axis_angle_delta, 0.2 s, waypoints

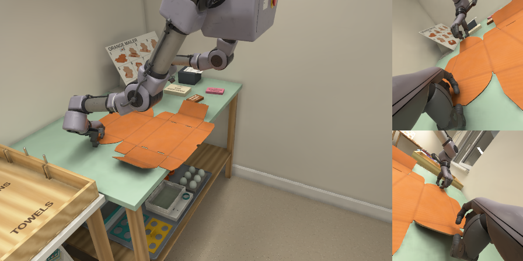R 519 -156 786, 16 27 -95, 48 82 32, 10, tips 14 28 108, 22 64 109, 5 44 74, -11 40 66, -27 37 60. L 533 162 742, 8 -15 -99, -42 89 -17, 11, tips 15 -27 109, 22 -64 109, 5 -44 75, -11 -40 66, -27 -37 59. Base. Camera -287 881 1430, 37 -76 -53, -90 -44 -1

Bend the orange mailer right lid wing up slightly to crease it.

right position: -0.1 0.6 0.1; rotation: -0.92 0.39 0.00 0.5; gripper: 0.3; thumb: 0.3 0.8 -0.2; index: 0.0 0.0 0.0; middle: 0.0 0.0 0.1; ring: 0.0 0.0 0.0; little: 0.0 0.0 0.1
left position: -0.2 -0.3 -0.3; rotation: -0.94 0.16 0.29 0.4; gripper: 0.0; thumb: 0.3 -0.7 -0.1; index: 0.0 0.0 0.0; ring: 0.0 0.0 0.0; little: 0.0 0.0 0.1
base: 0.0 0.0 0.0
